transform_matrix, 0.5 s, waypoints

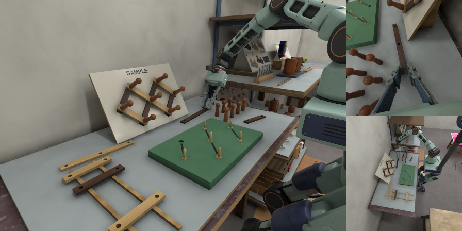R 548 -131 757, -5 57 -82, 100 10 1, 21. Base. Camera 25 705 1073, 63 -69 -36, -74 -67 0
matrix: -0.086 0.995 -0.048 0.548 0.816 0.098 0.569 -0.131 0.571 0.009 -0.821 0.757; gripper: 0.021
base: 0.000 0.000 0.000

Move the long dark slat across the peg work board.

matrix: -0.018 1.000 0.011 0.534 0.821 0.008 0.571 -0.143 0.571 0.019 -0.821 0.786; gripper: 0.000
